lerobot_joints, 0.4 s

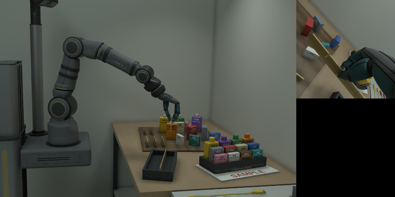R joints 19 6 -3 109 14 26 -24, 506 -143 151, 4 -5 -100, 99 -15 5, 0, tips 13 33 105, 18 46 105, 3 44 106. Torso joints 517. Base. Camera 120 -1564 470, 19 97 -16, 98 -19 2
{"j1.pos": 18.9, "j2.pos": 5.9, "j3.pos": -2.6, "j4.pos": 109.1, "j5.pos": 14.4, "j6.pos": 26.2, "j7.pos": -24.0, "grip.pos": 0, "thumb_x.pos": 12.6, "thumb_y.pos": 33.0, "thumb_z.pos": 105.0, "index_x.pos": 18.2, "index_y.pos": 46.2, "index_z.pos": 105.2, "middle_x.pos": 3.4, "middle_y.pos": 44.3, "middle_z.pos": 106.1, "t1.pos": 516.6, "forward.pos": 0.0, "left.pos": 0.0, "turn_left.pos": 0.0}

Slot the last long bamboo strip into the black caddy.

{"j1.pos": 33.9, "j2.pos": 9.5, "j3.pos": -5.2, "j4.pos": 107.1, "j5.pos": 33.6, "j6.pos": 30.7, "j7.pos": -54.6, "grip.pos": 0, "thumb_x.pos": 12.1, "thumb_y.pos": 37.4, "thumb_z.pos": 103.7, "index_x.pos": 18.0, "index_y.pos": 43.6, "index_z.pos": 104.3, "middle_x.pos": 3.9, "middle_y.pos": 41.1, "middle_z.pos": 104.5, "t1.pos": 516.6, "forward.pos": 0.0, "left.pos": 0.1, "turn_left.pos": 0.0}
